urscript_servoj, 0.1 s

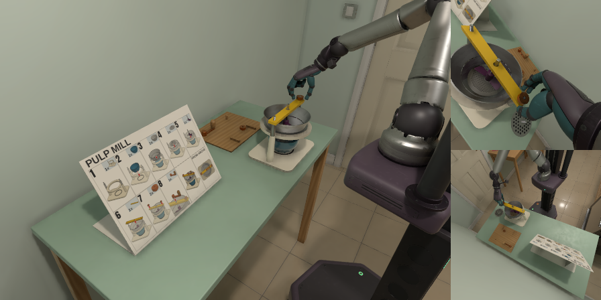R joints 64 40 50 99 6 35 -69, 536 -127 214, 0 0 -100, 78 62 0, 38, tips 15 20 125, 24 73 126, 7 74 125, -10 40 66, -21 39 59. Torso joints 725. Base. Camera -158 860 719, 64 -53 -56, -64 -77 1
servoj([1.1244, 0.7027, 0.8778, 1.7329, 0.0988, 0.6085, -1.2117])
rq_move(154)
set_thumb([0.015, 0.020, 0.125])
set_index([0.024, 0.073, 0.126])
set_middle([0.007, 0.074, 0.125])
set_ring([-0.010, 0.040, 0.066])
set_little([-0.021, 0.039, 0.059])
set_torso([0.725])
set_base([0.000, 0.000, 0.0000])

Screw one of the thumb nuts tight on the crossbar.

servoj([1.1269, 0.7803, 0.9164, 1.6418, 0.0432, 0.7704, -1.3495])
rq_move(153)
set_thumb([0.014, 0.020, 0.125])
set_ring([-0.010, 0.040, 0.065])
set_base([0.000, 0.000, -0.0003])
